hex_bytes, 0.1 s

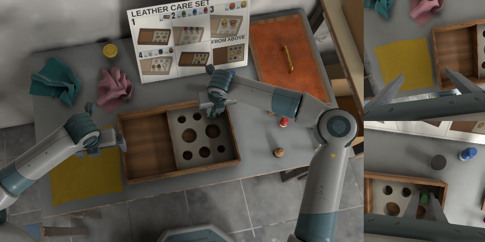R 125 1223 415, 0 100 0, 99 0 16, 28. L -247 1130 247, 0 100 0, 99 0 17, 128. Base. Camera 1264, 1 95 30, 100 -1 0

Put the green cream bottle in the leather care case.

8047FE817800800800D48800800800800800800000800800800
